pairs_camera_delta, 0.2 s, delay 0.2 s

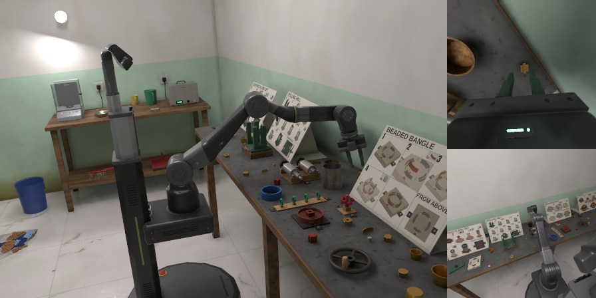R 568 65 1672, 30 93 23, 90 -20 -39, 33. Base. Camera 688, -8 -95 -32

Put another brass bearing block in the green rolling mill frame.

position x=+0 y=+0 z=+1 grip=-5 | base forward=+0 left=+0 turn_left=+0.0
